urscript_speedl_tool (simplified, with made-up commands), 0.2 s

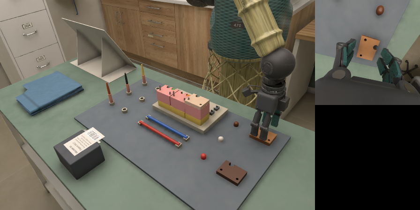R 299 562 613, 1 100 0, 70 -1 72, 70. Base. Camera 618, -6 58 81, 100 10 0

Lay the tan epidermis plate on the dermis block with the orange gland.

speedl(in_tool([-0.001, -0.001, 0.011, 0.00, 0.00, 0.00]), a=5)
rq_move(96)
set_base([0.000, 0.000, 0.00])
